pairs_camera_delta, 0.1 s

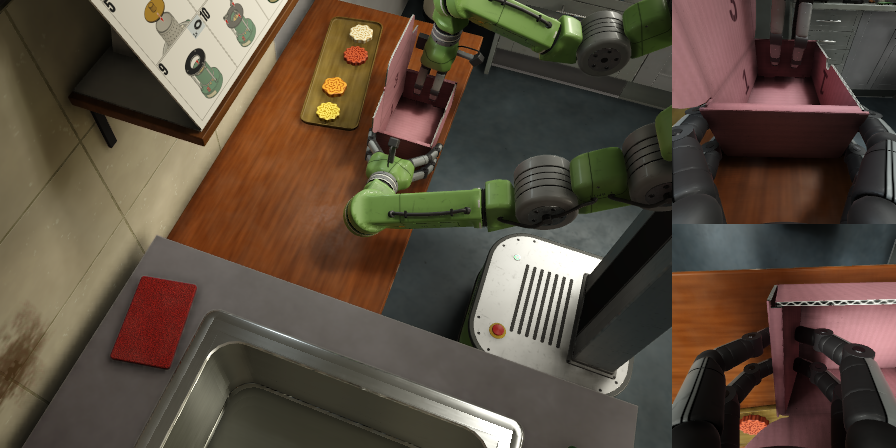R 210 -310 1336, -9 50 86, -37 79 -49, 15, tips 18 -14 144, 18 17 144, -18 16 144, -18 -14 144. L 146 -168 1258, 35 -59 73, 93 31 -19, 124, tips 18 72 146, 18 -68 146, -18 -68 147, -18 67 147. Base. Camera 1831, 0 -53 -85

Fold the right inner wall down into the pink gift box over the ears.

R: position x=+2 y=+0 z=+4 rotation rx=+0.1 ry=+0.5 rz=-0.3 grip=-15 thumb thumb_x=+0 thumb_y=+12 thumb_z=-5 index index_x=+0 index_y=-19 index_z=-8 middle middle_x=+0 middle_y=-20 middle_z=-9 ring ring_x=+0 ring_y=+21 ring_z=-10 | L: position x=+0 y=+0 z=+0 rotation rx=-0.1 ry=+0.0 rz=+0.0 grip=-15 thumb thumb_x=+0 thumb_y=-2 thumb_z=+0 index index_x=+0 index_y=+2 index_z=+1 middle middle_x=+0 middle_y=+1 middle_z=+0 ring ring_x=+0 ring_y=-1 ring_z=+0
